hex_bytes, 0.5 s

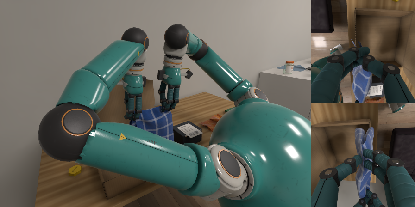R 13 259 580, -20 98 6, 43 14 -89, 0, tips 0 -10 147, 12 7 148, -12 7 149. L -107 258 522, -21 98 5, -42 -14 89, 0, tips 0 -5 141, 12 3 144, -12 -8 146. Base. Camera 1362, -3 39 92, 100 9 0

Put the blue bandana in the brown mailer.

7877AE82A81B8297DCFFF80080080080080080080080080087984B82F7E17C87DAFFF800800800800800800800800800800800800
